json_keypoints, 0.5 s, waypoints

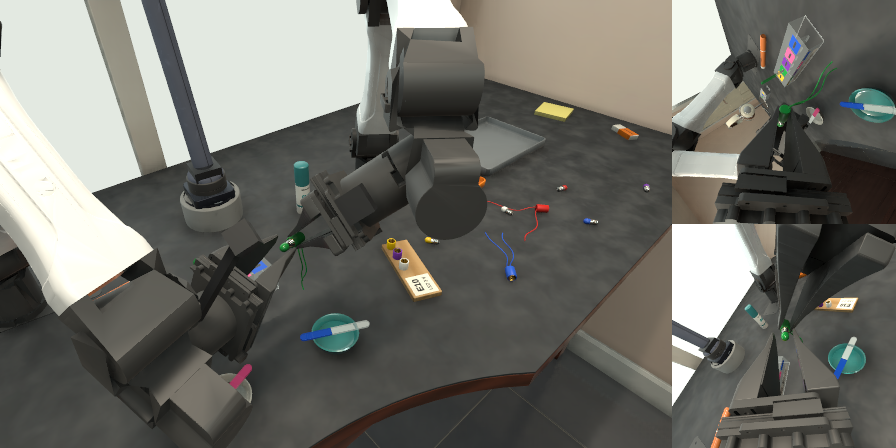R 288 -5 135, -45 86 -22, 88 39 -28, 24. L 276 28 128, -38 -72 -58, 70 19 -69, 13. Camera 623 -146 447, -66 43 -61, 54 84 0
{"right": {"points": [342.7, -108.8, 161.5, 269.0, -13.8, 140.9, 307.2, 3.2, 128.5]}, "left": {"points": [321.0, 115.0, 197.6, 287.2, 31.1, 117.0, 264.3, 25.0, 139.8]}}

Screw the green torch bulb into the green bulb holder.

{"right": {"points": [342.4, -110.6, 161.9, 276.4, -17.0, 119.9, 300.9, 3.4, 149.5]}, "left": {"points": [320.9, 115.4, 197.6, 284.3, 30.1, 120.6, 267.9, 25.7, 136.8]}}
